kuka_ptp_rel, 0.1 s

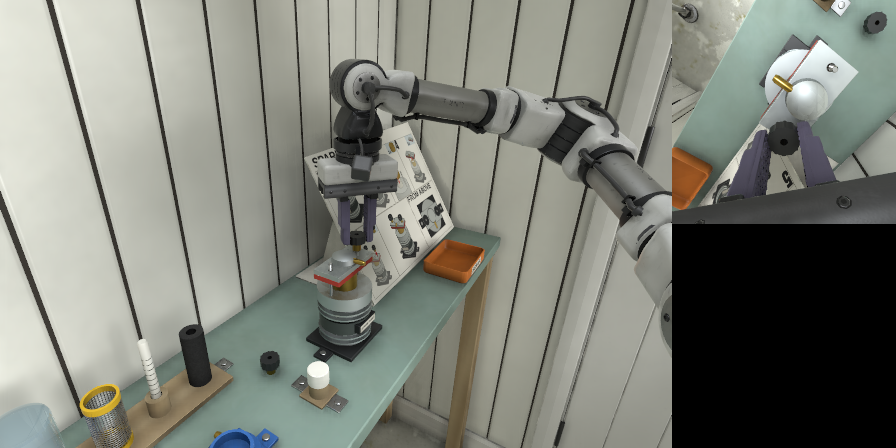R joints 49 106 -72 108 -69 101 -88, 677 64 174, 0 0 -100, 47 88 0, 27. Torso joints 526. Camera 276 469 445, 68 -61 -41, -67 -74 -2

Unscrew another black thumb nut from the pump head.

PTP_REL {A1 0.37, A2 0.93, A3 -0.65, A4 0.10, A5 0.59, A6 -1.04, A7 -11.80}
GRIP(15.7)
